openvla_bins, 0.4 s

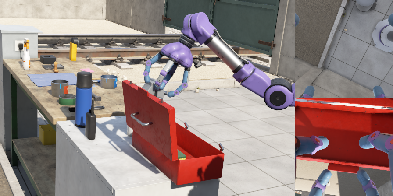R 47 -46 1677, -51 85 12, -19 2 -98, 83, tips 0 -51 179, 51 0 179, 0 51 179, -51 0 179. L 538 80 909, -35 89 28, -6 -32 94, 195, tips 0 110 179, 110 0 179, 0 -110 179, -110 0 179. Camera 733, 7 -96 -27

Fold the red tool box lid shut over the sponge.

113 122 124 127 127 127 108 128 128 128 128 128 128 128 128 128 128 128 128 128 128 128 128 128 128 255 128 128 128 128 128 128 128 128 128 128 128 128
